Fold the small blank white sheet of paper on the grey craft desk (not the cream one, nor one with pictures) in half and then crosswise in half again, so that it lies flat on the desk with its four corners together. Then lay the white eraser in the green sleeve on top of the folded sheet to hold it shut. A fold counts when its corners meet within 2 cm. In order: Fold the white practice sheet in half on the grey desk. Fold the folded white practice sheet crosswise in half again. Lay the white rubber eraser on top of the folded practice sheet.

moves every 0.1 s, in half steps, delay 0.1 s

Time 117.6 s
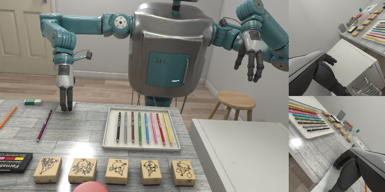C525 R442592414500600503520503402077t507474616i521566626m504566626e400540499 L590554428500600500494500600096t515512623i521394624m504394625e648546465

R500510504503500501500
hold
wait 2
Rt501509504
Rt502519508
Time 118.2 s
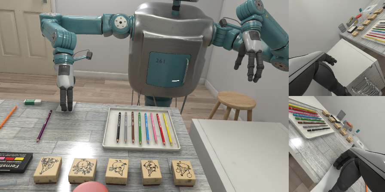C525 R442592415500600503520503402078t507474616i521567626m504567626e400539500 L590554428500600500494500600096t515512623i521394624m504394625e648546465

Rt503519507
Rt504525507
Rt504523504
Rt504523502
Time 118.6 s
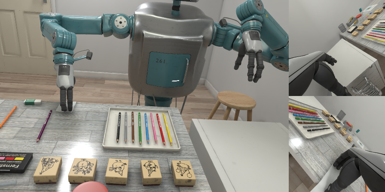C525 R442592415500600503520503402053t510498625i521567626m504567626e400539500 L590554428500600500494500600096t515512623i521394624m504394625e648546465

Rt503517500
Rt502514499
Rt502513498
hold
